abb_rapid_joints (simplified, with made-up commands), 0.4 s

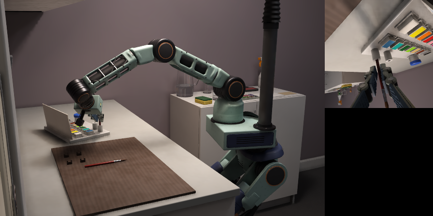R joints -15 56 5 61 -48 98 -49, 593 -35 83, -20 -79 -58, 97 -24 0, 12. Torso joints 227. Base. Camera 534 1446 482, -14 -96 -24, -99 15 -1
MoveAbsJ [-14.6,56.5,4.6,60.7,-48.1,97.8,-49.2], v10, fine, tool0;
g_MoveTo 11.6;
Set_torso [227.4];
Set_base [0.0,0.0,0.0];

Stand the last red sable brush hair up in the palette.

MoveAbsJ [-15.5,57.1,4.7,58.3,-47.8,99.5,-49.9], v40, fine, tool0;
g_MoveTo 20.7;
